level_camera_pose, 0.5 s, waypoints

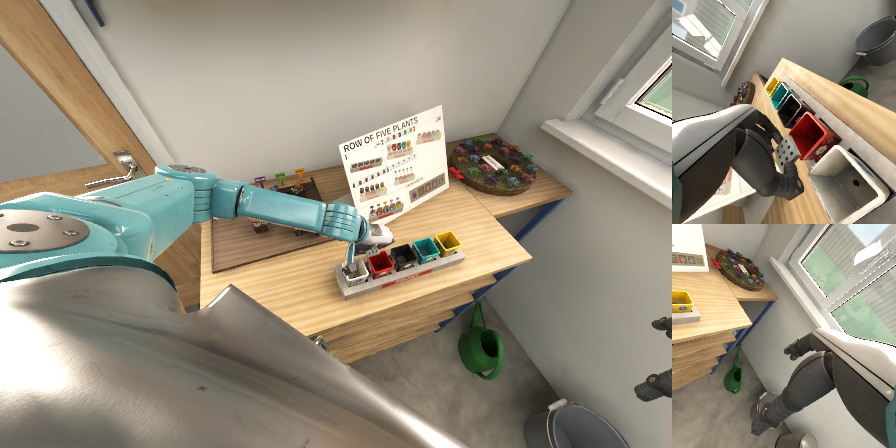R 429 362 60, 0 100 0, 77 0 64, 96, tips 15 -12 123, 21 106 124, 4 106 125. L 97 566 357, -6 98 20, -95 1 -32, 20, tips 16 -21 107, 17 -67 108, 6 -44 67. Base. Head 32 52. Camera 655, 0 78 62, 100 0 0
R607591265500600500577500564096t500500500i500500500m500500500 L524641339494598520405501468020t500500500i500500500m500500500 B500500500 E500500

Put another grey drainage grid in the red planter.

R607590265500600500576500565096 L530643334494598520405501469018t500499499i500504499 E496500
